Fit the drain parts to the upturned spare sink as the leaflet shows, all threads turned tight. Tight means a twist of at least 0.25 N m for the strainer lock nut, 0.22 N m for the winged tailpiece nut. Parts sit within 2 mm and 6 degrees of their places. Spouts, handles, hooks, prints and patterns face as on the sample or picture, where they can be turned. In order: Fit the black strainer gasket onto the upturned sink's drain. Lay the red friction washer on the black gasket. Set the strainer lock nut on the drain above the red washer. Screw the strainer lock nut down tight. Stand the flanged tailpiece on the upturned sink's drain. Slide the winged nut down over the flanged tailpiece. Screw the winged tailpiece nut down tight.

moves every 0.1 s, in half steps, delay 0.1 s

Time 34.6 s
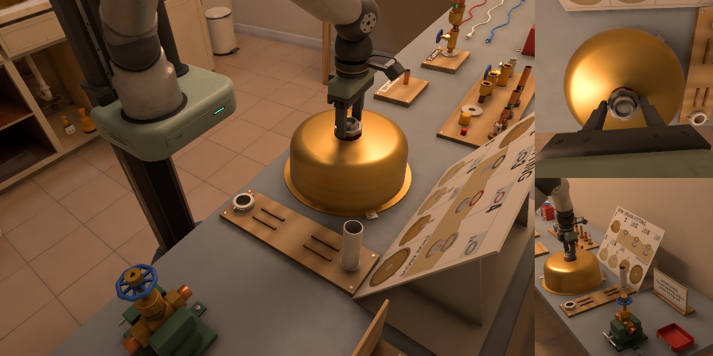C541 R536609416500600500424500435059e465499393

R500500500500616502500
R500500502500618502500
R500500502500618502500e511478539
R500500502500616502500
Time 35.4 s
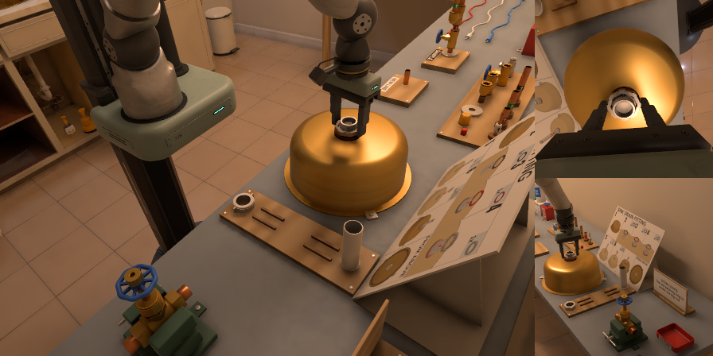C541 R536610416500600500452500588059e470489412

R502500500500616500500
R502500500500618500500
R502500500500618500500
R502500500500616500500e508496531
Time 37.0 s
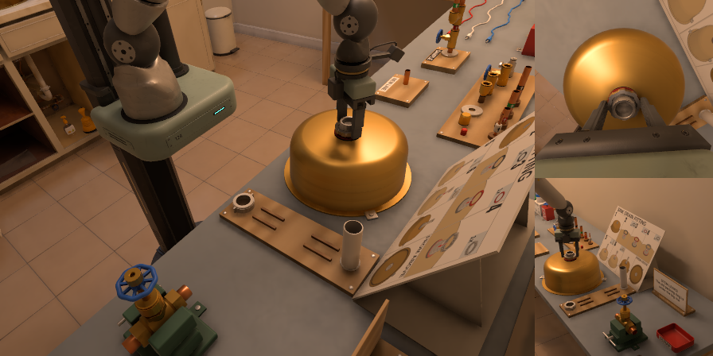C541 R536610416500600500508500400059e479487444

R500500500500570500500
R500500500500538500500
R500500500500512500500
hold
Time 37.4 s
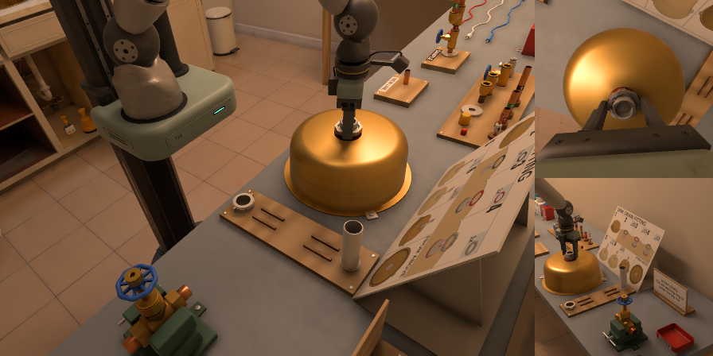C541 R536610416500600500475500403059e480487446

hold
R500500500500500500511
hold
hold
hold
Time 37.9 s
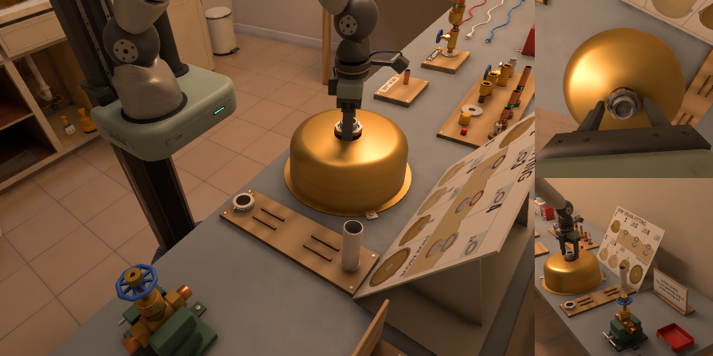C541 R536610416500600500475500403070e480487447

R500500500500486500500
R500500500500460500500
R500500500500430500500
R500500500500402500500
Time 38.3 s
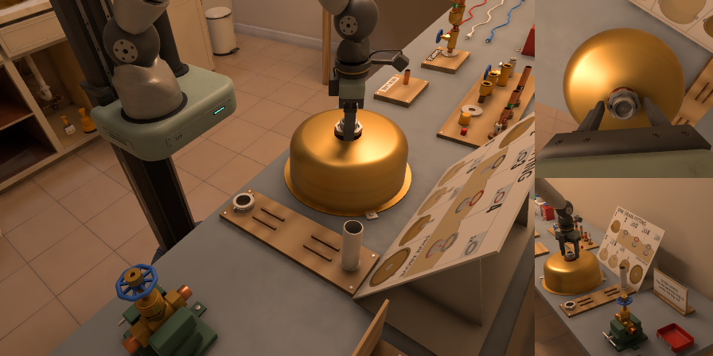C541 R536610416500600500496500400070e479487444

R500500500500388500500
R500500500500384500500
R500500500500384500500
R500500500500384500500
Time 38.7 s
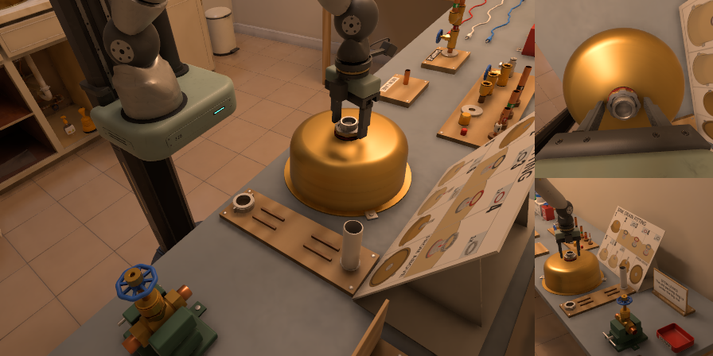C541 R536610416500600500572500431070e477486437

R500500500500384500500
R500500500500384500500
R500500500500384500500
R498500500500384500500
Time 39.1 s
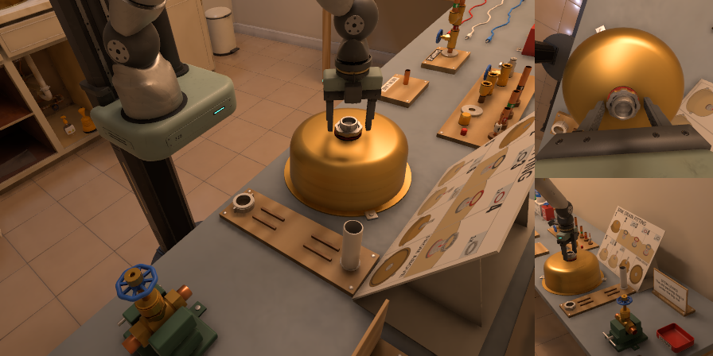C541 R536610416500600499599500513070e475486430

R498500500500384500500
R500500500500382502500
R500500500500382502500
R500500500502384500500
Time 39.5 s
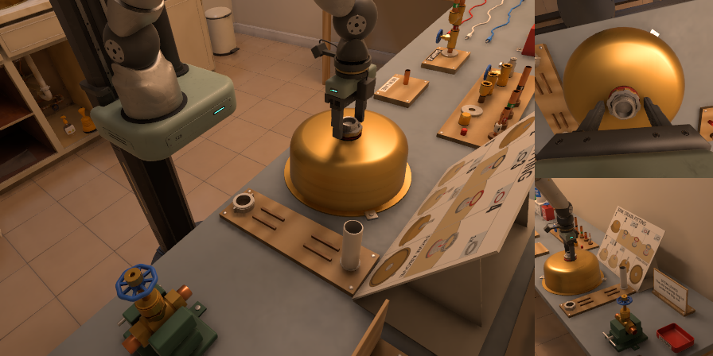C541 R536610416500600499552501585070e473487422

R500500500502384500500
R500500500500384500500
R500500500500384500500
R500502500500384500500e490516453
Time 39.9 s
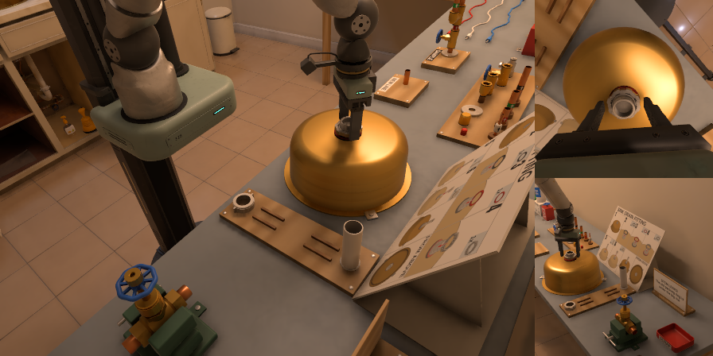C541 R536610417500600500466500594070e471489413

R500502498500384500500
R500500500500384500500
R500500500500384500500
R500500500500384500500
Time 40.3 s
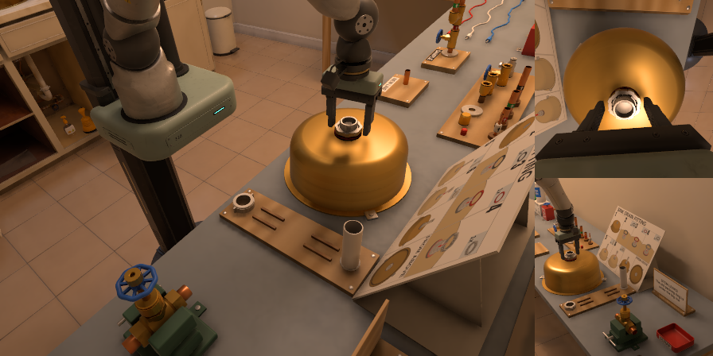C541 R536610417500600500406500533070e468493404

R500500500500384500500
R500500502502384500500
R500500500502384500500
R500500498500384500500
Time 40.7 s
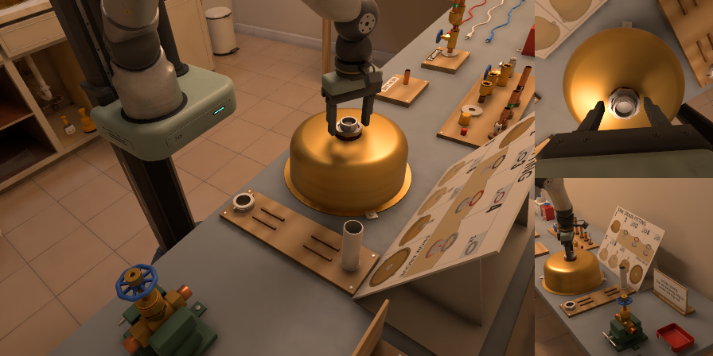C541 R536610416500600500415500448070e466498394

R500500500500398498500e491530459
R500502500500422498500
R500502500500450500500
R500500502500474500500
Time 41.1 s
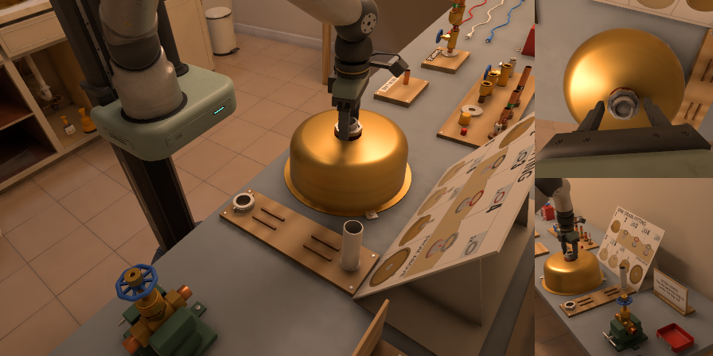C541 R536610416500600500468500405070e465503388

R500500500500490500480
hold
R500500500
R500500500500500500500
